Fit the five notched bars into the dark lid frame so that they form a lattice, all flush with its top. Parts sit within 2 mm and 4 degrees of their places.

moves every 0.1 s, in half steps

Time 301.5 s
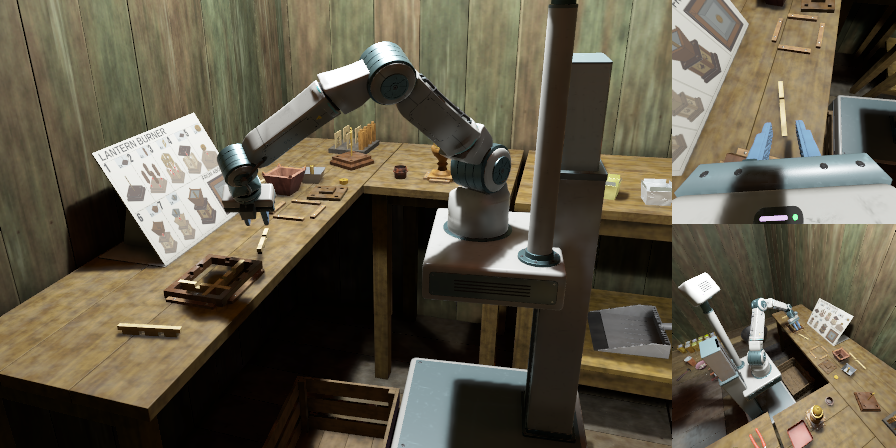C522 R449634594503579561600500495033e525546560

R500510517e492496519
R500524532e483496532
R500536546e476498542
R500542546e472500544
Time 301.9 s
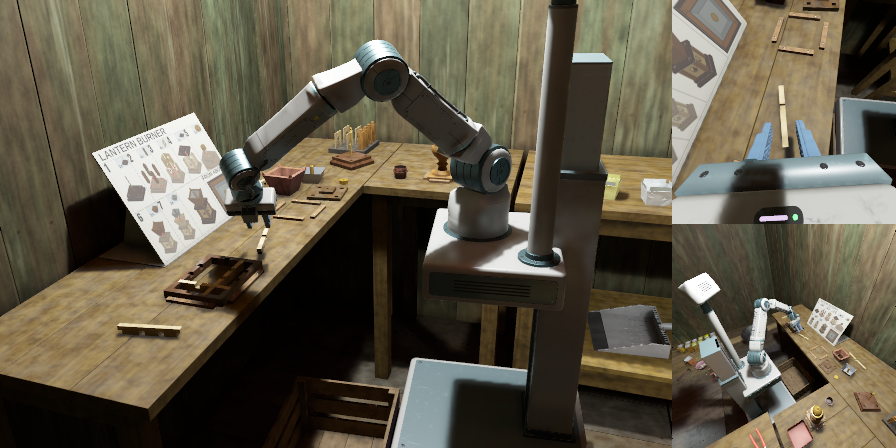C522 R449639600503579562600500495033e522545565

R500548546e470504547
R500550543e470508545
R501548534e473510540
R500542524e477512530
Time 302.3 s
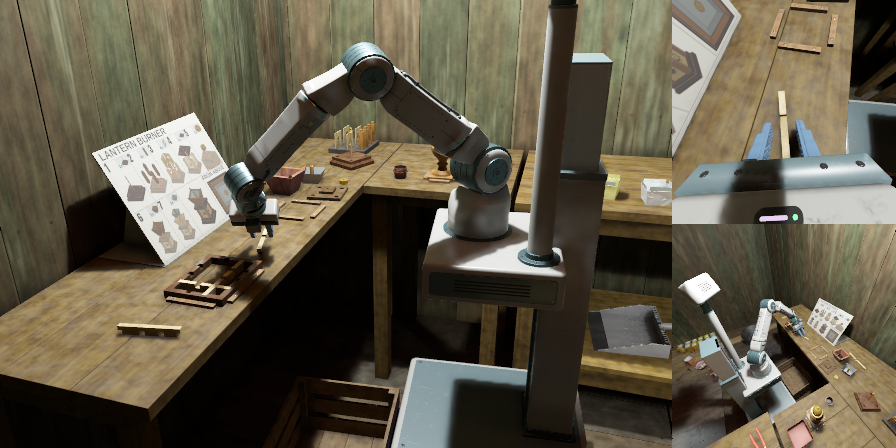C522 R449649608503579562600500495033e516547574

R500534514e483510522
R500524507e487508513
R501512503
hold
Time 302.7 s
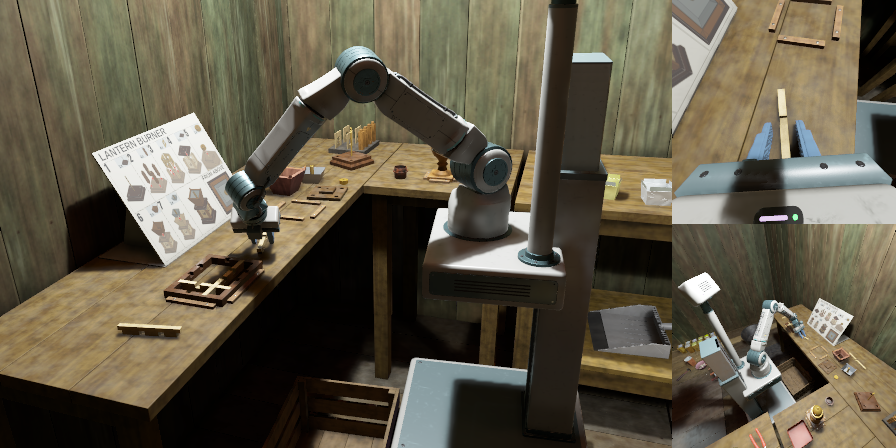C522 R449653610503579562600500495033e513548577

hold
hold
R500500500498500499467
hold
hold
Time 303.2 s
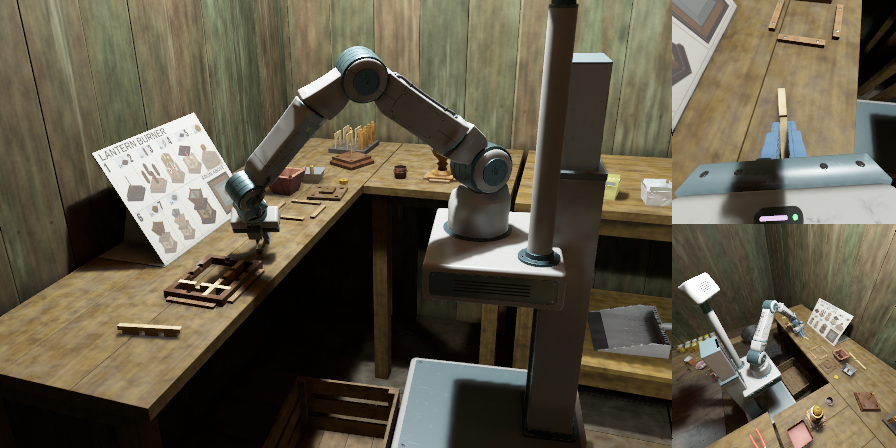C522 R449653610503579561600500495010e512548577

hold
hold
hold
R499476497
R495454489500496500500
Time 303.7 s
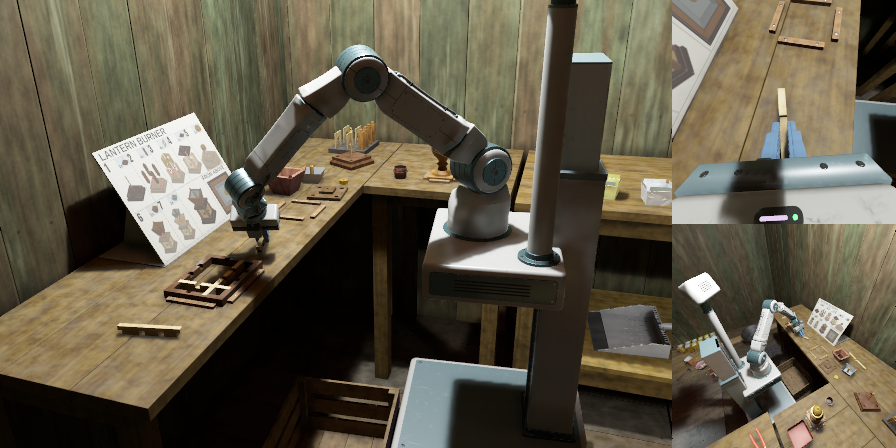C522 R449650609503579561600500496010e513548577

R484444470500476500500
R473452448500456500500
R462464431500440500500
R460474424499434502500
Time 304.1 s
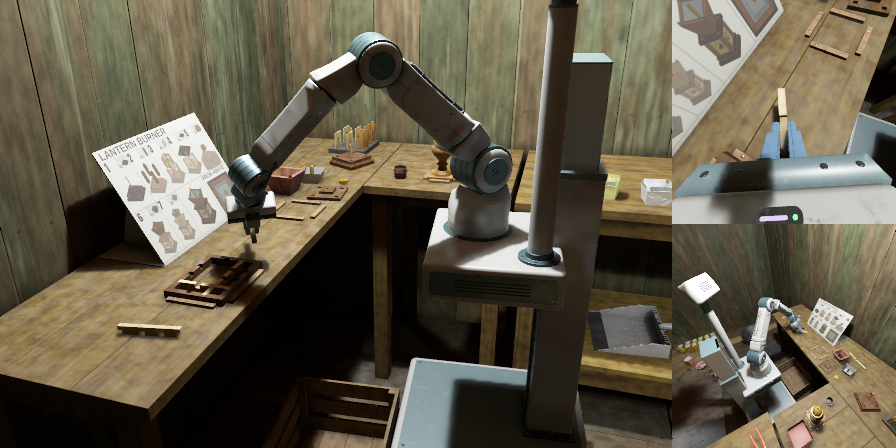C522 R443641598483579559596499528010e519541576

R461484422499430502500
R463488424499430502500
R463494424500432500500
R464498425499434502500
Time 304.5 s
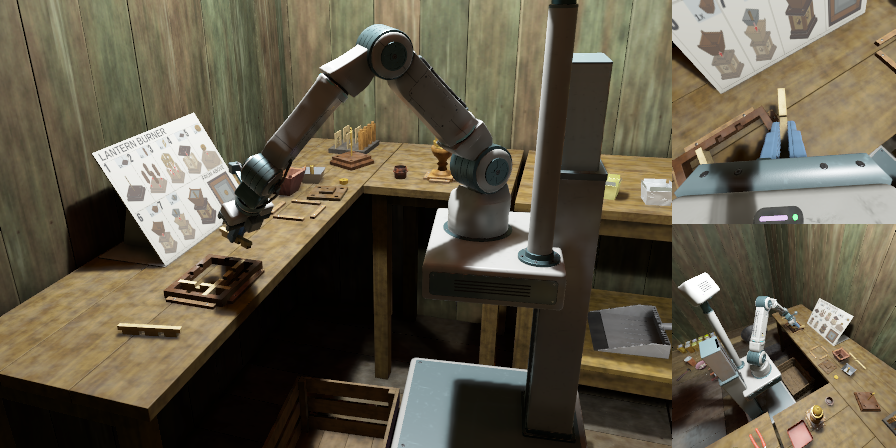C522 R435639582457579544571499570010e524537575

R468504430499438502500
R474510439499446502500
R479516452500454500500
R484524463500462500500
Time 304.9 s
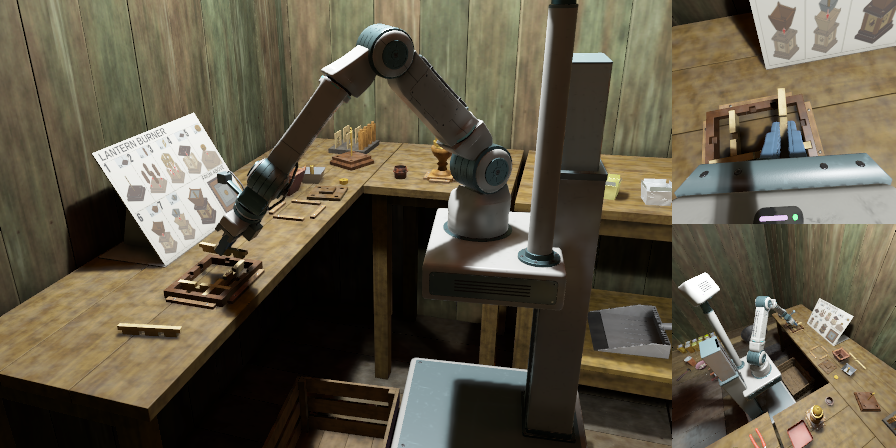C522 R430642570444579526541499591010e525537576

R490526479497476501500
R497528491497488501500
R499518497500496500500
hold
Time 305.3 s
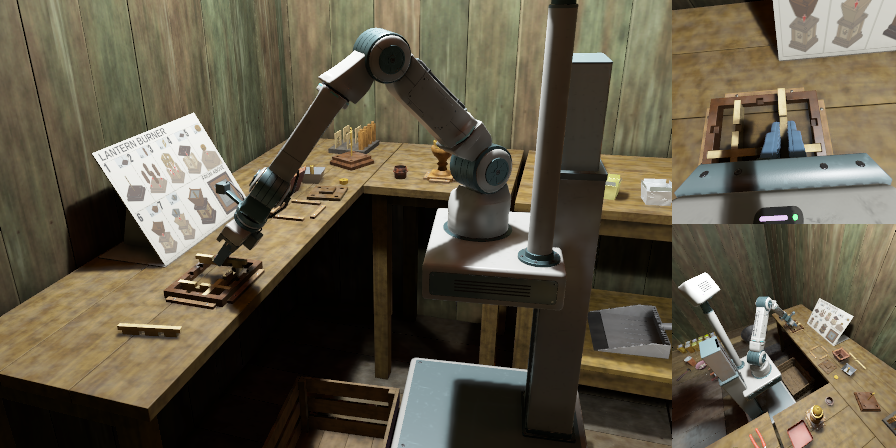C522 R429646568442579520533500594010e523539574

hold
R501500503
hold
R502504501e503502492
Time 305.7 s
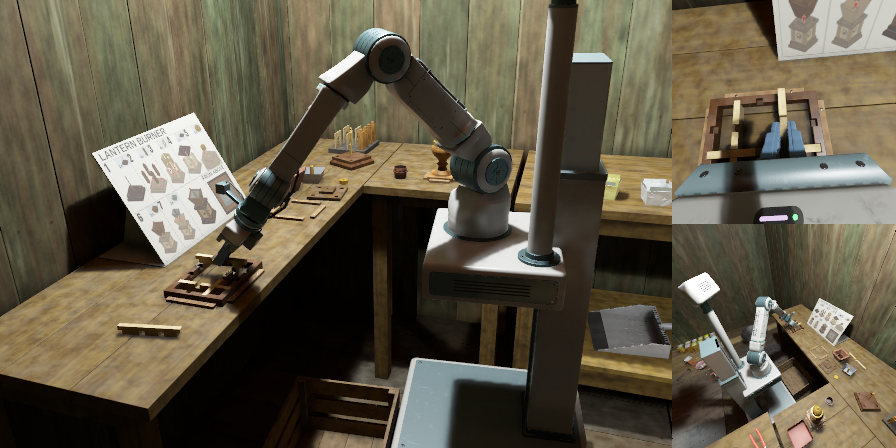C522 R429646568442579520533500594010e523539574

R503508502e502504489
R502508501e501504491
R501506503
R500502500
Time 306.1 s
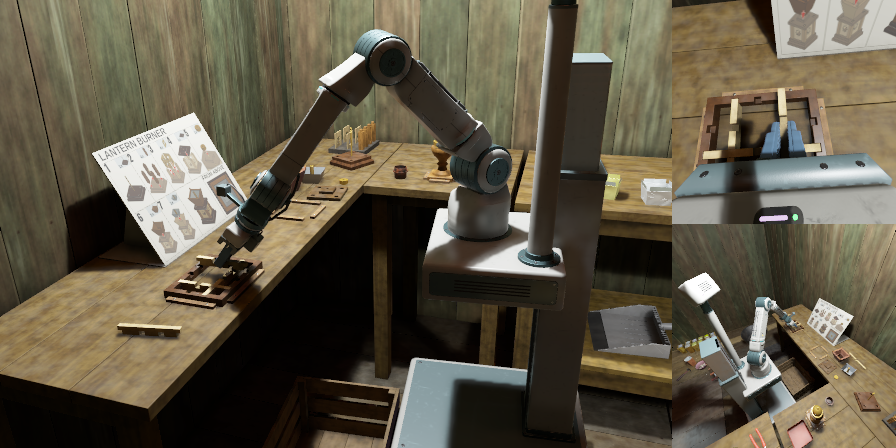C522 R430648569442579520533500594010e523540572

hold
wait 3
R500500500497500501500
R500502500497498501500
R500508500
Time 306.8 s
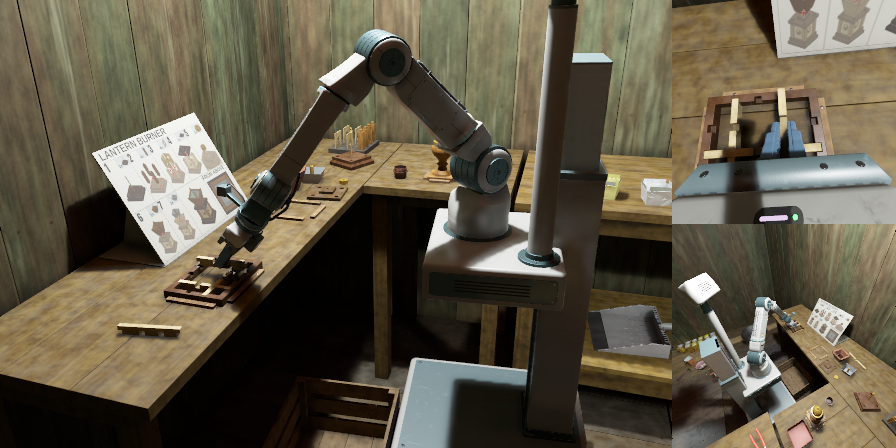C522 R429648568442579519533501594010e523540572

R500512500
R500514500
R502514501
R499520502
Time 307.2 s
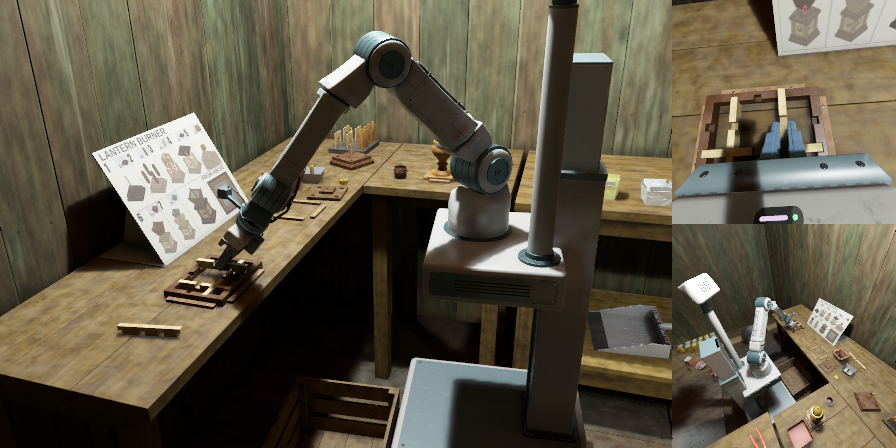C522 R430650568441579519532502595010e523541571

R499526502
R499532502
R499536502
R499534502
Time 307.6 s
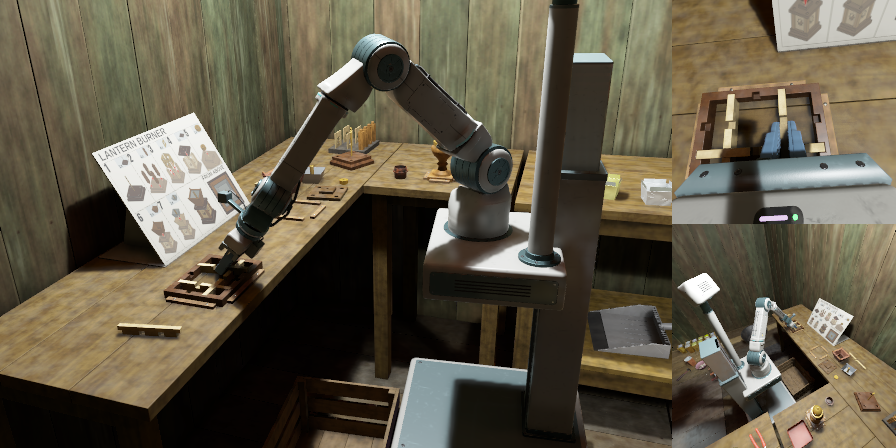C522 R430652568442579519533502595010e522542570

R501536503
R501536503
hold
R502520501
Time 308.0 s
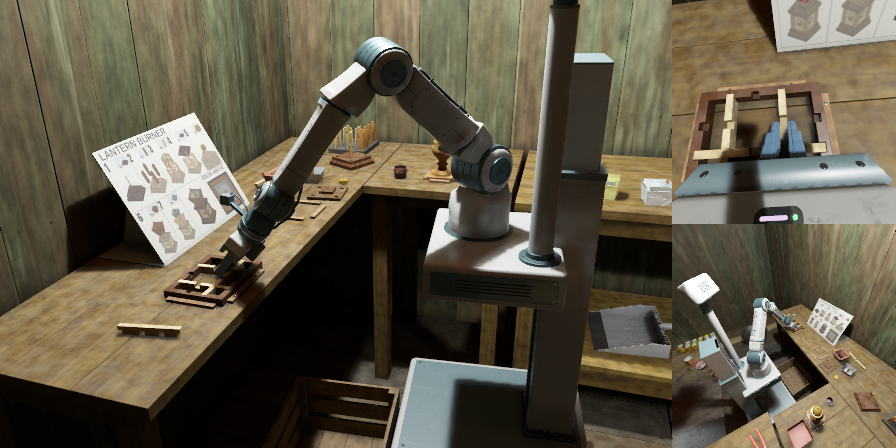C522 R429653568440577520533502594010e523543566

R502510501
R502508501
R502506501
hold
